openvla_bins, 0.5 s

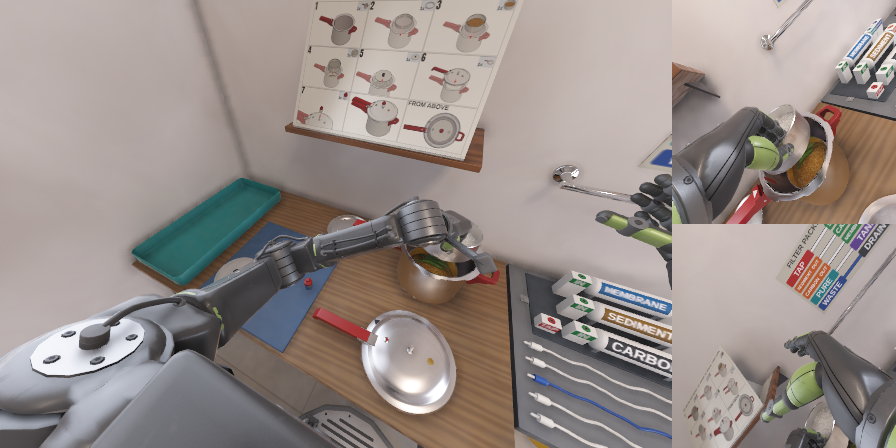R 373 -28 277, -46 -72 53, 89 -38 25, 96, tips 15 -12 123, 21 106 124, 4 106 125, -13 107 122, -28 104 102. L 266 59 533, 20 58 79, -76 60 -25, 0, tips 20 -47 122, 20 -58 125, 4 -51 124, -13 -51 121, -25 -54 109. Base. Head 26 44. Camera 645, 0 -72 -69

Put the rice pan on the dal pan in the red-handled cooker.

128 128 128 128 128 128 255 128 128 128 128 128 128 128 128 128 128 128 128 128 128 128 128 145 148 126 128 128 0 128 128 128 128 128 128 128 128 128 128 128 128 128 128 128 128 128 128 128 128
